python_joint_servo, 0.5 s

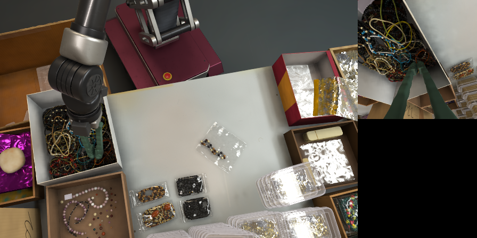R joints 40 75 -9 49 19 36 -20, 619 -532 812, 28 -20 -94, 57 82 0, 0. Torso joints 234. Camera 828 -460 1506, -26 23 -94, 48 87 8
arm.servo_j([0.700, 1.303, -0.154, 0.863, 0.334, 0.637, -0.346])
arm.gripper.move(0.000)
torso.move(0.234)

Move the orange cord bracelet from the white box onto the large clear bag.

arm.servo_j([0.708, 1.273, -0.159, 0.846, 0.328, 0.684, -0.344])
